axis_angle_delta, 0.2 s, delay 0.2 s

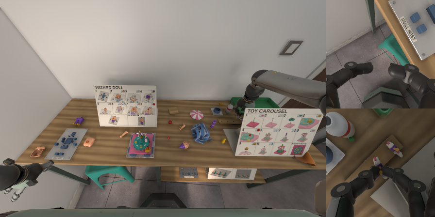R 637 -535 107, 13 -21 -97, -66 -75 8, 0, tips 0 -9 145, 23 84 143, 0 7 146, -23 89 140. L 275 598 72, 26 36 -89, 82 -58 1, 20, tips 0 20 129, 23 -103 129, 0 -18 130, -23 -103 129. Base. Head 0 46. Camera 134 1 677, 69 0 -72, 0 -100 0

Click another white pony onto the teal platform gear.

right position: 0.0 -0.1 0.7; rotation: 0.20 0.94 -0.26 0.1; gripper: 0.0; thumb: 0.0 1.0 -0.5; index: 0.0 -0.2 0.1; middle: 0.0 -1.6 -0.8; ring: 0.0 -0.1 0.0
left position: 0.0 0.0 0.0; gripper: 2.1; thumb: 0.0 0.1 0.0; index: 0.0 0.0 0.1; middle: 0.0 0.0 0.0; ring: 0.0 0.0 0.0
base: 0.0 0.0 0.0
